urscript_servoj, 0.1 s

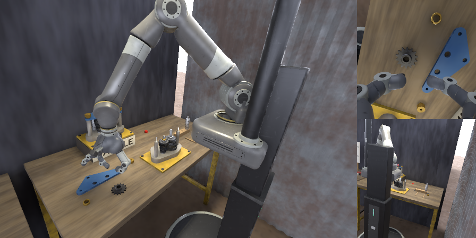R joints -42 43 9 110 -21 32 31, 387 381 103, 0 -1 -100, 93 37 -1, 34, tips 0 -30 158, 30 124 157, 0 28 161, -30 124 157. Torso joints 871. Base. Camera -159 665 589, 56 -74 -37, -77 -63 9
servoj([-0.7346, 0.7575, 0.1533, 1.9249, -0.3749, 0.5622, 0.5334])
rq_move(198)
set_thumb([0.000, -0.030, 0.158])
set_index([0.030, 0.124, 0.157])
set_middle([0.000, 0.028, 0.161])
set_ring([-0.030, 0.124, 0.157])
set_torso([0.871])
set_base([0.000, 0.000, 0.0000])

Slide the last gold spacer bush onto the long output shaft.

servoj([-0.8043, 0.8661, 0.1581, 1.7729, -0.4035, 0.6030, 0.5159])
rq_move(199)
set_middle([0.000, 0.027, 0.160])
set_ring([-0.030, 0.125, 0.157])
set_base([0.000, 0.000, -0.0001])
